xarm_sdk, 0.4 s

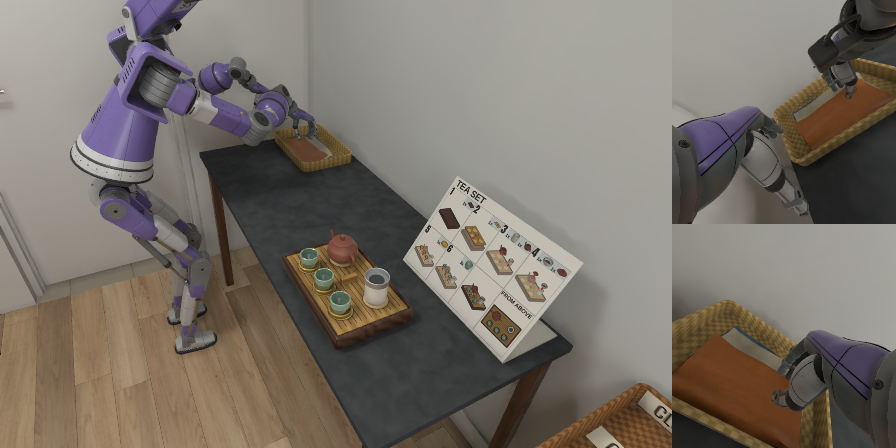R 609 60 854, 4 0 -100, 100 0 4, 24, tips 15 27 124, 21 67 125, 4 67 125, -13 67 121. L 504 228 908, 0 0 -100, -100 0 0, 96, tips 15 12 123, 21 -106 124, 4 -107 125, -13 -107 121. Base. Camera -65 -1518 1636, 38 72 -59, 89 -45 3
right.set_servo_cartesian([609.1, 60.2, 853.8, 177.8, 0.2, 89.8])
right.set_gripper_position(216)
right.move_thumb(15.1, 27.2, 124.1)
right.move_index(21.2, 66.6, 125.1)
right.move_middle(4.2, 66.5, 125.3)
right.move_ring(-12.8, 67.0, 121.4)
left.set_servo_cartesian([504.4, 227.6, 907.6, -180.0, -0.1, -90.0])
left.set_gripper_position(850)
left.move_thumb(15.2, 12.2, 123.0)
left.move_index(21.2, -105.6, 124.3)
left.move_middle(3.8, -106.5, 125.2)
left.move_ring(-13.0, -106.8, 121.3)
base.move(0.0, 0.0, 0.0)

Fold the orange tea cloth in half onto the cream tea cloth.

right.set_servo_cartesian([623.8, 86.2, 826.8, 177.0, 0.1, 89.8])
right.move_thumb(15.1, 27.3, 124.1)
right.move_index(21.2, 66.5, 125.1)
right.move_middle(4.2, 66.7, 124.9)
right.move_ring(-12.8, 66.4, 121.3)
left.set_servo_cartesian([469.3, 230.5, 907.4, -180.2, -0.2, -90.1])
left.move_thumb(15.0, 11.7, 123.3)
left.move_index(21.1, -105.3, 124.4)
left.move_middle(3.8, -106.7, 125.2)
left.move_ring(-13.0, -106.9, 121.3)
base.move(0.1, -0.1, 0.0)
